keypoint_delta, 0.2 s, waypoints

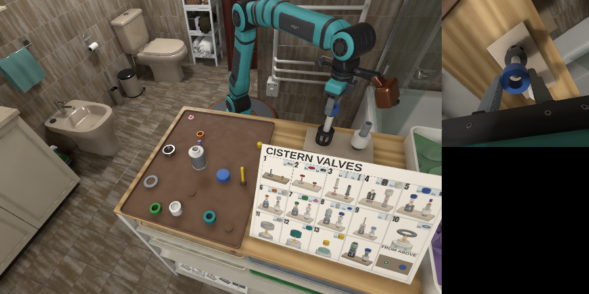R 317 551 633, -1 100 0, 67 0 74, 42. Base. Camera 737, -8 74 66, 99 11 0

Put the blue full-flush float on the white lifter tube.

R504502499507501506493501491 B500500500
